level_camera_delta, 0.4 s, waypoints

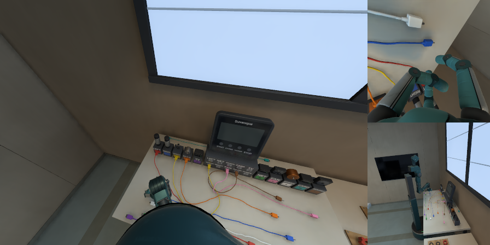R -174 767 227, -51 78 36, -68 -62 39, 38, tips 0 30 106, 22 13 153, -23 13 153. Base. Head -8 45. Camera 848, 0 71 70, 100 0 0

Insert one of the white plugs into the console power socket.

R519520434491459494501t500500500i500500500m500500500 B500500500
